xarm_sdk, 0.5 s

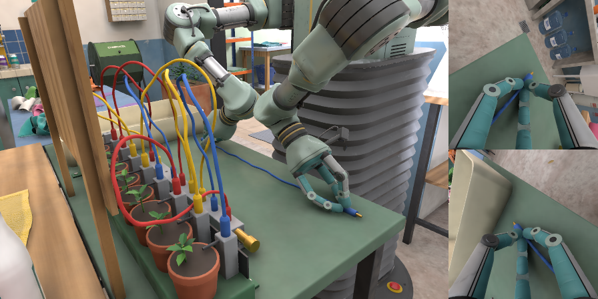R 367 -235 15, 2 -76 -64, -2 64 -76, 3, tips 0 -10 147, 9 3 147, -9 3 146. L 363 249 14, -2 77 -64, -2 64 77, 3, tips 0 10 147, 9 -3 146, -8 -3 147. Base. Camera 826 552 348, -51 -77 -38, -82 57 -5
right.set_servo_cartesian([366.6, -235.5, 14.7, -130.1, 0.0, -178.5])
right.set_gripper_position(17)
right.move_thumb(0.0, -9.7, 146.8)
right.move_index(8.6, 2.8, 146.7)
right.move_middle(-9.1, 3.1, 146.4)
left.set_servo_cartesian([363.5, 248.8, 14.4, 130.0, 0.1, -178.7])
left.set_gripper_position(17)
left.move_thumb(0.0, 10.0, 146.5)
left.move_index(9.1, -2.9, 146.1)
left.move_middle(-8.4, -2.6, 146.6)
base.move(0.0, 0.0, 0.0)

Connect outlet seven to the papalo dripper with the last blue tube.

right.set_servo_cartesian([379.5, -237.8, 104.0, -153.1, 3.3, -186.1])
right.set_gripper_position(0)
right.move_thumb(0.0, -3.0, 143.6)
right.move_index(-0.6, -0.2, 142.2)
right.move_middle(-1.2, 1.1, 142.9)
left.set_servo_cartesian([375.2, 233.1, 75.6, 153.6, 3.4, -172.0])
left.set_gripper_position(0)
left.move_thumb(0.0, 3.3, 143.5)
left.move_index(0.6, 0.0, 142.0)
left.move_middle(-0.5, 0.3, 142.5)
base.move(-0.1, 0.0, 0.0)
